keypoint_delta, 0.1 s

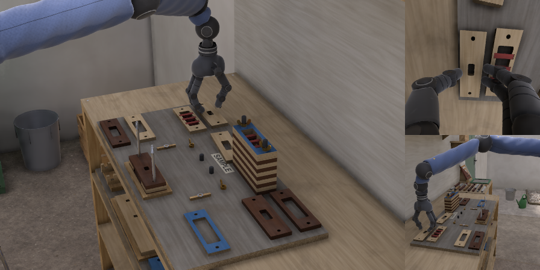R -5 960 2031, 0 100 0, -94 0 -35, 42, tips 0 -33 177, 15 32 178, -15 31 178. Base. Camera 1025, -1 47 88, 100 3 0

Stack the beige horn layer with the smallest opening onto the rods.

R500512500505501503497501500t500500500i500500501m500501501
